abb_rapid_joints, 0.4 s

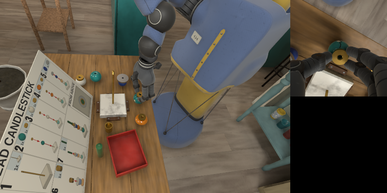R joints 124 17 -110 127 -62 20 109, 541 40 63, 0 0 -100, 0 100 0, 25, tips 0 -24 176, 15 24 178, -15 23 178. Torso joints 464. Camera 862 399 663, -44 -44 -79, -82 54 16
MoveAbsJ [124.2,16.5,-110.4,126.5,-62.5,20.5,109.4], vmax, fine, tool0;
g_MoveTo 25.2;
Set_thumb [0.0,-24.1,176.1];
Set_index [15.2,24.2,177.6];
Set_middle [-15.2,22.9,177.7];
Set_torso [464.1];

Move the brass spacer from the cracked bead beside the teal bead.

MoveAbsJ [125.9,18.8,-109.9,126.2,-63.6,22.8,107.1], vmax, fine, tool0;
g_MoveTo 10.3;
Set_thumb [0.0,-19.6,175.2];
Set_index [15.2,20.4,176.8];
Set_middle [-15.2,19.7,176.7];
